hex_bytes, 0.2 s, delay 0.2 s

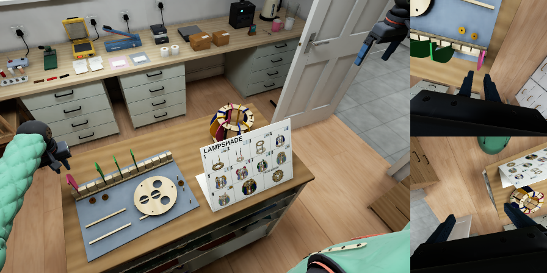R 599 433 745, 0 100 0, -95 0 -31, 110. L -510 771 488, -3 100 6, -87 0 -49, 24. Base. Camera 970, 2 76 65, 100 -3 0

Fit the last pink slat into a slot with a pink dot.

8008008008008008000008078038F3800800800D12800800800
